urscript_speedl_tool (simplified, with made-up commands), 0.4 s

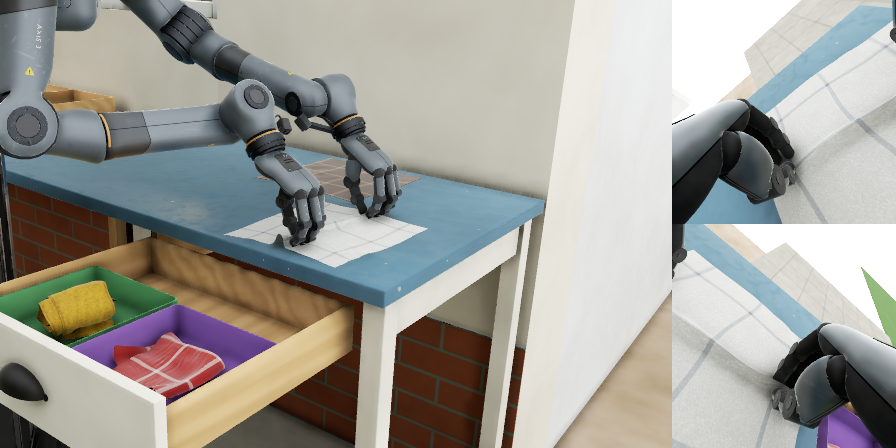R -44 395 1125, -1 100 0, 79 1 -61, 6, tips 18 40 120, 25 59 122, 6 65 123, -14 64 121. L 72 396 1271, -2 100 0, -80 -1 59, 5, tips 18 -41 119, 25 -61 122, 6 -64 123, -14 -65 121. Base. Camera 1213, 1 32 95, 100 -4 0

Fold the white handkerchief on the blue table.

right: speedl(in_tool([-0.001, 0.004, -0.003, 0.00, 0.00, 0.00]), a=5)
right: rq_move(140)
right: set_thumb([-0.002, -0.049, 0.009])
right: set_index([0.003, 0.037, 0.005])
right: set_middle([0.000, 0.027, 0.004])
right: set_ring([-0.003, 0.030, 0.000])
left: speedl(in_tool([0.001, -0.004, -0.003, 0.00, 0.00, 0.00]), a=5)
left: rq_move(141)
left: set_thumb([-0.002, 0.056, 0.009])
left: set_index([0.003, -0.036, 0.004])
left: set_middle([0.000, -0.028, 0.002])
left: set_ring([-0.003, -0.026, 0.000])
set_base([0.000, 0.000, 0.000])
